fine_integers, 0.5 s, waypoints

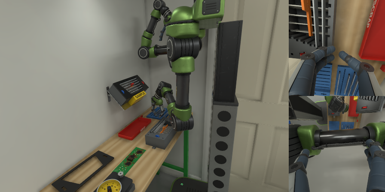R 254 -230 1513, 0 0 -100, 100 0 0, 126, tips 0 -75 146, 12 74 147, -12 74 147. L 319 -71 954, -5 1 -100, 99 -12 -5, 8, tips 0 13 145, 12 -12 147, -12 -12 147. Base. Camera -54 969 1471, 40 -86 -31, -92 -40 -7
25357,-22989,151330,-22203,-22204,27,12610,0,-7485,14559,1152,7363,14674,-1152,7363,14674,31912,-7127,95402,-23168,-20591,385,829,0,1319,14544,1151,-1215,14667,-1151,-1225,14694,0,0,0

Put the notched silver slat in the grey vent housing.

25302,-23023,151328,-22195,-22195,18,12610,0,-7483,14560,1151,7360,14675,-1151,7360,14675,38737,-27007,91058,-23124,-20538,709,828,0,1328,14541,1151,-1144,14686,-1152,-1151,14687,-2,1,1
